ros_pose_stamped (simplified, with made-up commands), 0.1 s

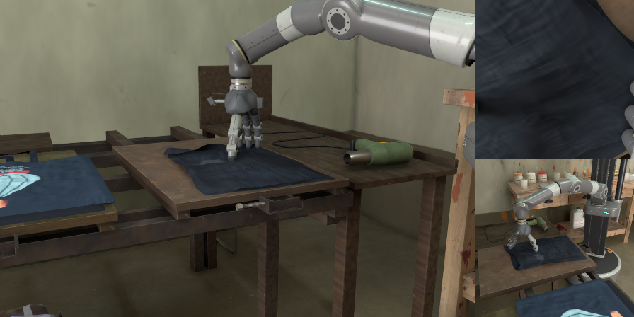R 719 -370 22, 1 -2 -100, 0 -100 2, 152, tips 0 -92 174, 30 86 178, 0 86 178, -30 88 177. Camera 336 964 302, 28 -94 -22, -96 -28 0
pose: {position: {x: 0.7186, y: -0.3701, z: 0.0218}, orientation: {x: 1.000, y: 0.000, z: 0.003, w: 0.008}}
gripper: {position: 0.1523}
thumb: {thumb_x: 0.0000, thumb_y: -0.0922, thumb_z: 0.1738}
index: {index_x: 0.0303, index_y: 0.0858, index_z: 0.1780}
middle: {middle_x: 0.0000, middle_y: 0.0862, middle_z: 0.1784}
ring: {ring_x: -0.0303, ring_y: 0.0882, ring_z: 0.1767}

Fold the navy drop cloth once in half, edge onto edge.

pose: {position: {x: 0.7175, y: -0.3708, z: 0.0137}, orientation: {x: 1.000, y: 0.000, z: 0.000, w: 0.014}}
gripper: {position: 0.1512}
thumb: {thumb_x: 0.0000, thumb_y: -0.0891, thumb_z: 0.1758}
index: {index_x: 0.0303, index_y: 0.0850, index_z: 0.1784}
middle: {middle_x: 0.0000, middle_y: 0.0860, middle_z: 0.1779}
ring: {ring_x: -0.0303, ring_y: 0.0862, ring_z: 0.1777}
